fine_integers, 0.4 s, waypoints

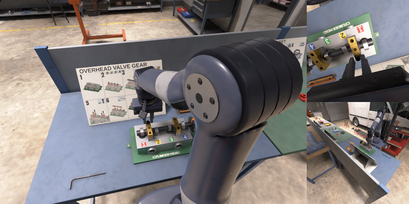R 411 82 146, 0 0 -100, 4 100 0, 19. Base. Head -11 46. Camera 20 138 666, 68 -14 -72, -20 -98 0
41100,8171,14556,-573,-31378,9,1860,0,0,0,-1997,8010

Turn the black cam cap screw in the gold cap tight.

41132,8188,14514,-12306,-28865,5,0,-1,-9,0,-2001,8010
